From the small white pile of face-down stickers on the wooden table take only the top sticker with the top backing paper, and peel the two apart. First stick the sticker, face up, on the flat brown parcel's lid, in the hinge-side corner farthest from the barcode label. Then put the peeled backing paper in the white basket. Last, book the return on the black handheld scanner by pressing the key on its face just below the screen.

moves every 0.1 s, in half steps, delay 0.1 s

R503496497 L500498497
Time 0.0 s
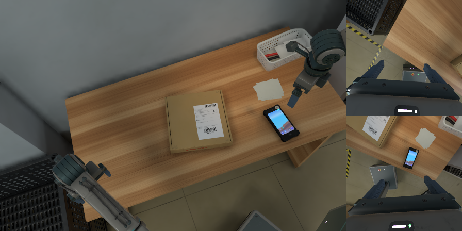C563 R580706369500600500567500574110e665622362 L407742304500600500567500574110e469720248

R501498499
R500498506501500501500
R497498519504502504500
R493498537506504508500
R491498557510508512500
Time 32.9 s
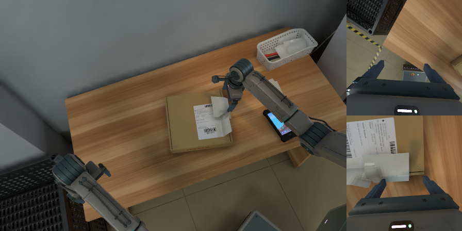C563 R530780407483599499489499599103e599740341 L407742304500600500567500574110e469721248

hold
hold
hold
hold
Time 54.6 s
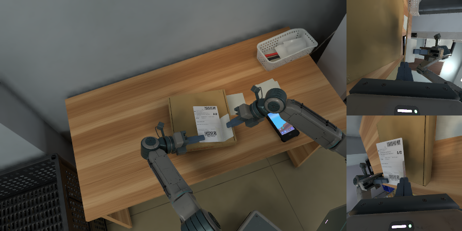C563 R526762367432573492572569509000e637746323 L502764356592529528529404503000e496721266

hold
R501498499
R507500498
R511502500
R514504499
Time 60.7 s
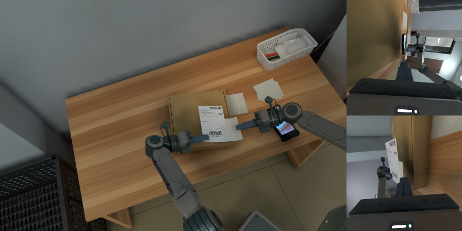C563 R536771368405528487527596505000e655740317 L507765357593528525528404503000e498721268

R534510510
hold
hold
hold
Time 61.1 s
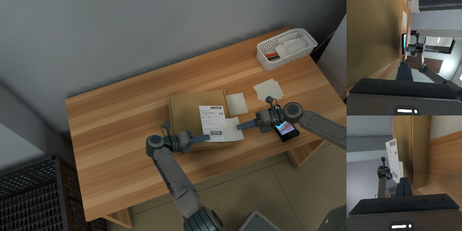C563 R536771369405527486527596505000e656740318 L507765357593527525528404503000e498721268

R530510509
R532510510502504491500
R533510511502502491500
R535512516504498493500
R536512517504496493500
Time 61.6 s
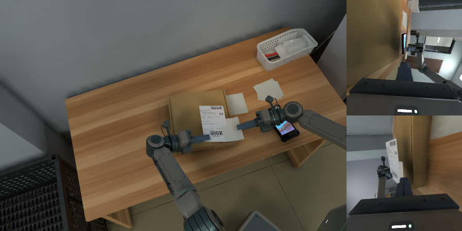C563 R537771369405527485527596506000e656739318 L507765357593527525527404503000e498721268

R535510513502502491500
R536510508501508490500
R536510506498514490500
R536510506498516490500
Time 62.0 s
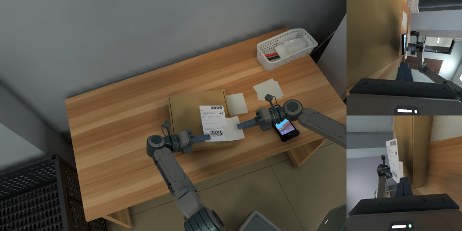C563 R537771369405527483526596507000e656739319 L508765357593527525527404503000e499721268

R537510507498518490500
R537510507498520490500
R537512507497522492500
R537512507497522492500
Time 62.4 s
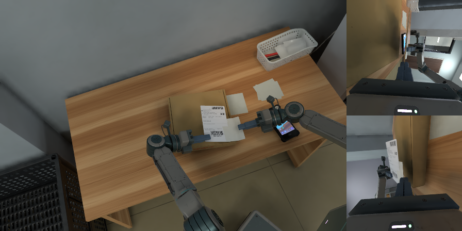C563 R538771369405527486527596505000e657739318 L508765357593527524527404502000e498720268

R536510508498516490500
R537512513501508490500
R537512515502502491500
R538514518502500491500
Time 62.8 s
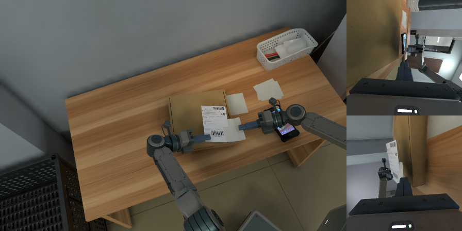C563 R538771368404527490527596502000e659738317 L508765357593527524527404502000e498720268

hold
R537512513504504490500
hold
hold
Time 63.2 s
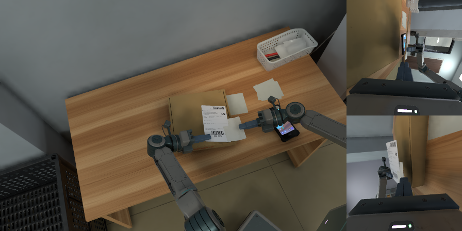C563 R539771369404526487526597504000e658738318 L508765357593527525527404502000e499721268

hold
hold
R530508511 L451488491
R523506508 L451484491
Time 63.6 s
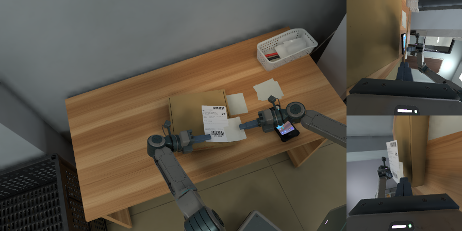C563 R539771369405527486526596505000e658738318 L508765357593527525527404502000e499721268

R512498505 L451480491
R501494501 L453476489
R493488499 L457472491
R486486498500508492500 L463472493
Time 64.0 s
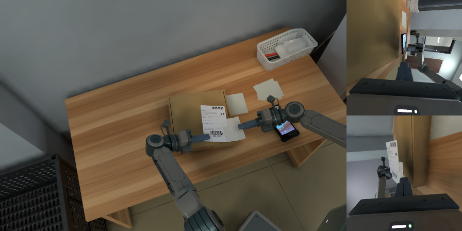C563 R538771369405527486527596505000e657739318 L507764357593527525527404503000e498721268

R489488498 L470476494
R491490498 L477480495
R496494499
hold
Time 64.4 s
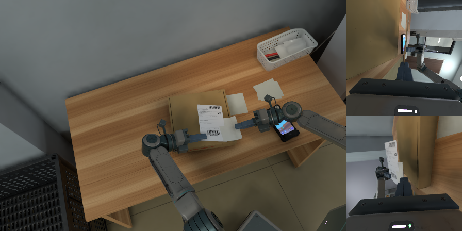C563 R534768368405529487528596505000e656740318 L504761356593528525529404503000e498722267

hold
hold
R507496501493502496500 L493492499
R510490501486500495500 L493488499503496497500
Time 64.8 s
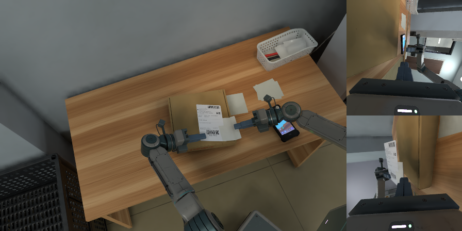C563 R533768368405530488529595505000e655740318 L503760356592529526529404503000e498723266

R513480504476496491500 L496482499503496494500
R516472504467494489500 L496476499504496493500
R516466506463492487500 L496474499502496491500
R517466505460492488500 L496472499502496491500
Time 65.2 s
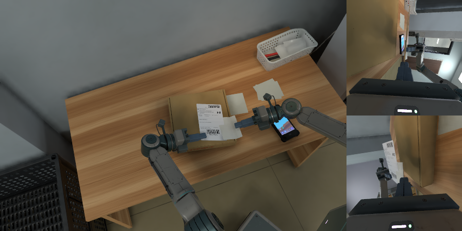C563 R534765368406531482532595496000e655739321 L504758356593527526527404503000e499723266

R517466505457492488500 L496472499502496491500
R517464505458494486500 L494472497502496491500
R517464505457494485500 L494472497502496491500
R516462506457494485500 L494472497502496491500
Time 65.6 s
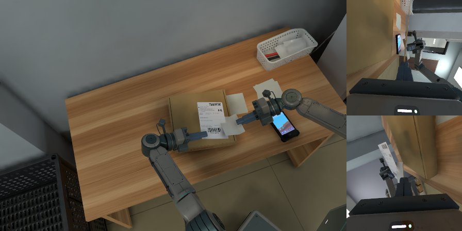C563 R535760369409530471537590477000e655736327 L505755357594522527522403503000e499723266

R516464506457494485500 L494472497502496491500
R514464505457496485500 L493472496502496491500
R514466505457498485500 L493472496502496491500
R514466505457498485500 L493472496502496491500
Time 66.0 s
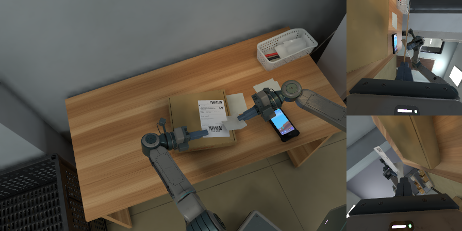C563 R536754370412528461544580459000e653734332 L506752357595518527518402502000e500724266

R514466505457498485500 L493472496502496491500
R513470507457498485500 L491476498504496493500
R513478507457498485500 L490482496503496494500
R512486508458496486500
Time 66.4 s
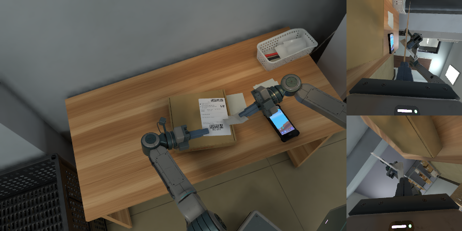C563 R537749371414523454549566442000e652733335 L506748357595513527514401502000e501724266

R510494507458494486500
R509496508458492486500
R509498508458492486500 L487494496
R509500508458492486500
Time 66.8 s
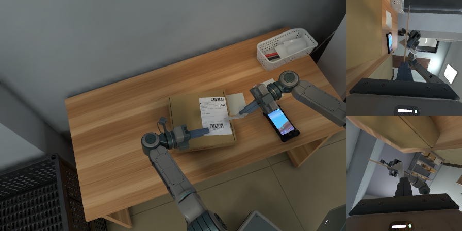C563 R537748372416518448553551432000e648734337 L507748357596512527512401501000e501724266

R510500507464494486500
R506498503471496490500
R504496501483498492500
hold
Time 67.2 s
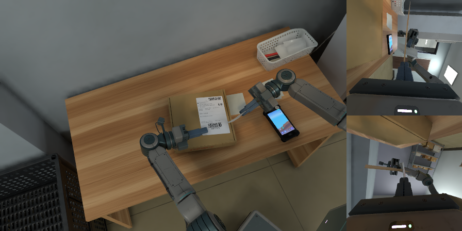C563 R538748373420510441559530425000e643735338 L505747357595512529512401502000e500725265

hold
hold
hold
R503500500
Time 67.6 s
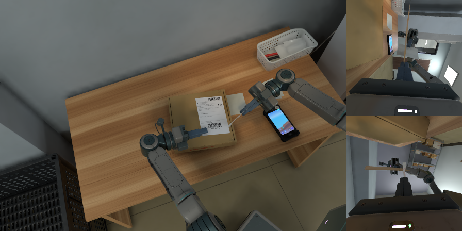C563 R539748373420508441559526424000e643736338 L505747357595512529512401501000e501725265

R507500498
R513500501
R518500501
R521500501
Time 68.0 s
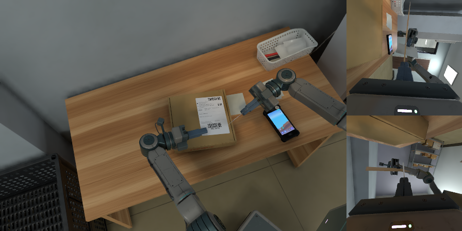C563 R539748374420509441559526424000e643735338 L505747357595512529512401501000e500725265

R521500501
R521498501
R518498501
R518498501
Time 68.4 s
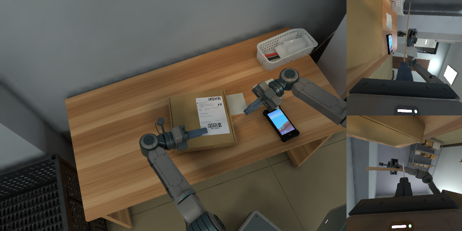C563 R543748374420509441559526424000e646734338 L505747357595512529512401501000e500725265

R516500501
hold
hold
hold
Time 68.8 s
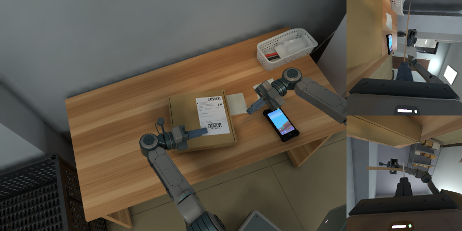C563 R545749375420509441559526424000e648732339 L505747357595512529512401501000e500725265

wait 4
R500496494
hold
hold
R500496497
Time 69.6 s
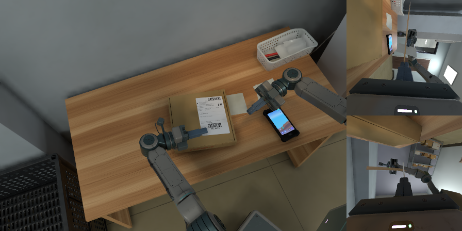C563 R545749374420509441559526424000e648732339 L505747357595512529512401501000e500725265

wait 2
L499502499500500503500
L497510503500500506500
L493524507499500513500
L491536513498500517500
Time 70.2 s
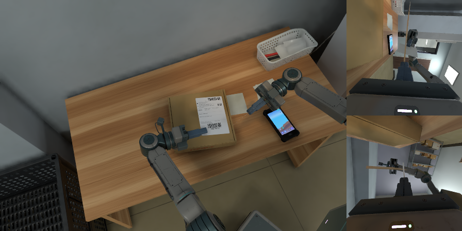C563 R545749374420509441559526424000e648732339 L505748357595513529513401501000e500724265

L488546519497500521500
L488550522497500524500
L492554520497500524500
L498554520497500524500
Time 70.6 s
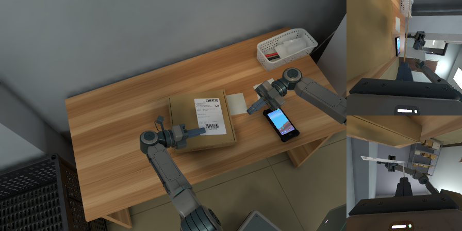C563 R545749375420509441559526424000e648732339 L503756360593524528524403503000e496719268

L506552517497500524500
L515550516498500523500
L522546512498500520500
L522538509499500516500
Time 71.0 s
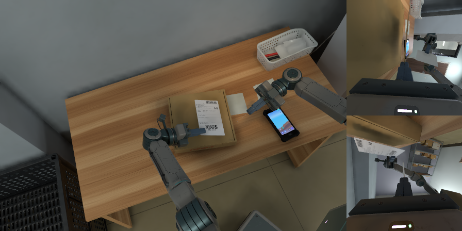C563 R545749375420509441559526424000e648732339 L504765364589535528536407504000e493712273

L517528505498500511500
L513518501499500507500
hold
L507502495500500503500
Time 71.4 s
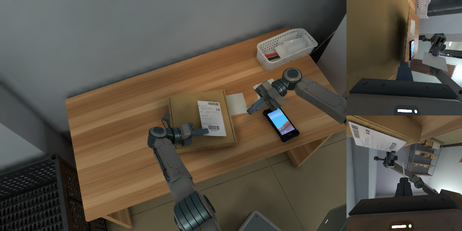C563 R545749375420509441559526424000e648732339 L506770366587541527541409505000e492706276

hold
hold
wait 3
L501496496500500500512e497490503
Le495486506
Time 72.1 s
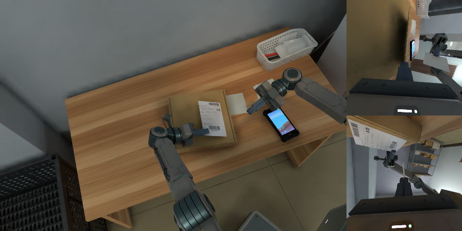C563 R545749374420509441559526424000e648732339 L507770366587542527542409505000e492705277

hold
hold
hold
L501494493
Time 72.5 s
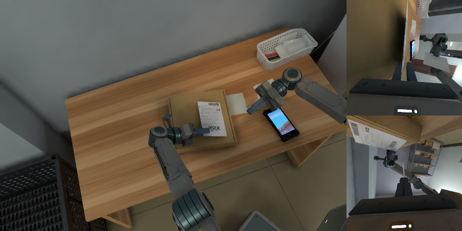C563 R545749375420509441559526424000e648733339 L507770366587542527542409505012e491704277

L501494493500500500514
hold
hold
hold
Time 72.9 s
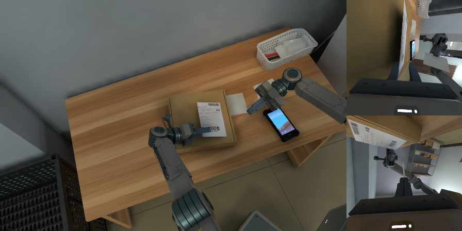C563 R545749374420509441559526424000e648733339 L507770366587542527542409505026e491704278

L503494494500500500514
hold
hold
hold
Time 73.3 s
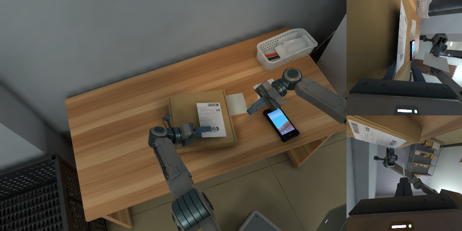C563 R545749375420509441559526424000e648733339 L507770366587542527542409505040e491703278

L501496493501500501512e503504497
Le504506496
hold
hold
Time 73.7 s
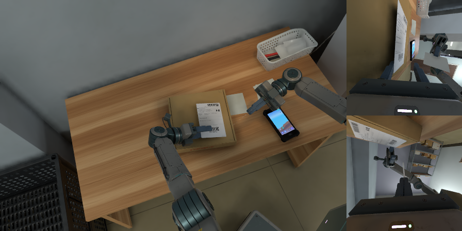C563 R545749375420509441559526424000e648732339 L507770366587542527542410505052e491704277

L503494494
Le506510497
L501494493e508518494
L498496493e514526488
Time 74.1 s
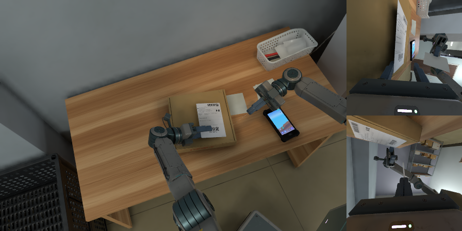C563 R545749375420509441559526424000e648732339 L507770366587542527542410505052e492704277

L491496492500498503500e515534484
L483496489499498507500e519540477
L477496487499496510500e519544477
L472496486500496511500
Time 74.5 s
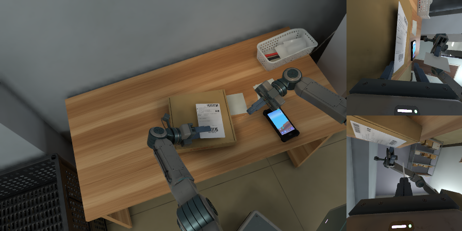C563 R545749375420509441559526424000e648732339 L505770365585544528544410505052e494710275

L471496484500496511500
L470496483500496511500
L467492480502496513500
L461484475503494514500
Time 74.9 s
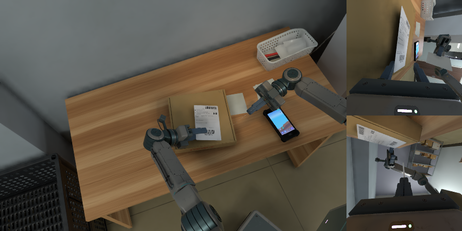C563 R545749374420509441559526424000e648732339 L500770363582549530550413506052e497716271

L447472463502492518500
L428462448501488523500
L410460436500486524500
L395470428497482524500
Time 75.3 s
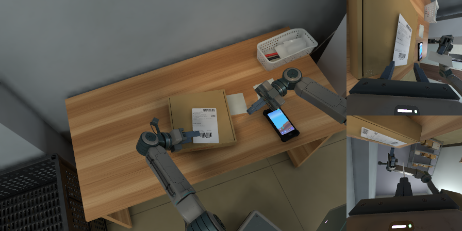C563 R545749375420509441559526424000e648732339 L491766358575557534558419508052e500724265

L388482424492480520500
L383490423489480517500
L383496423488480516500
L382496424488480516500
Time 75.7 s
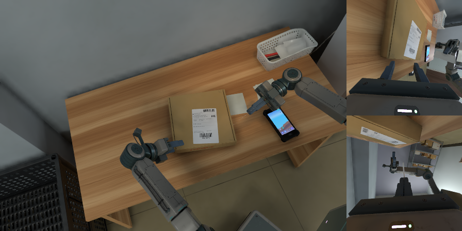C563 R545749374420509441559526424000e648732339 L474764347564566539565426517052e498731257

L382496424488478516500
L382496424486478515500
L381496423486478515500
L381496423486478515500
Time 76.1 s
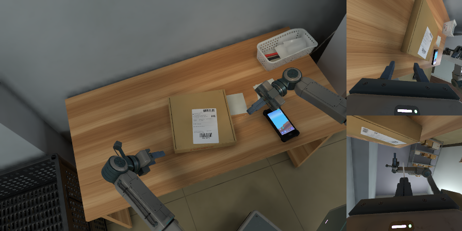C563 R545749374420509441559526424000e648732339 L456764336554574541568434530052e490733249

L381496423488480516500
L381496423488480516500
L386496426488480516500
L395496431489480515500
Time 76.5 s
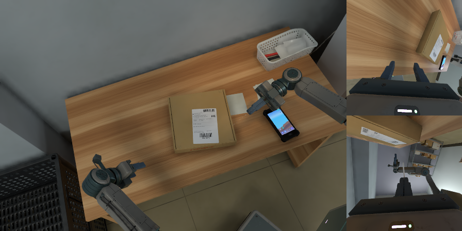C563 R545749374420509441559526424000e648732339 L437763324543581541570442542052e480733242

L415496441491484513500
L436496455492488509500
L459496471
L477498484497496503500
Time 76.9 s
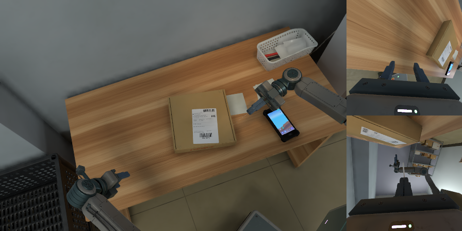C563 R545749374420509441559526424000e648732339 L423763316534585540569449551052e473732236

hold
hold
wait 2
L511498502498496496500
L523498510494492489494
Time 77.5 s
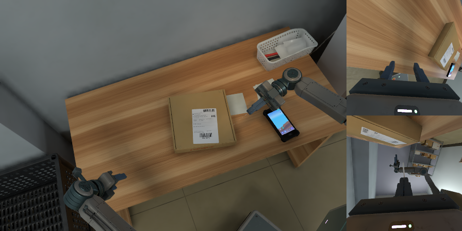C563 R545749375420509441559526424000e648732339 L421763315533586540569450552052e472731235

L545500522486484479500
L564502534479478470489
L580504543474472463500
L588504549470468459485
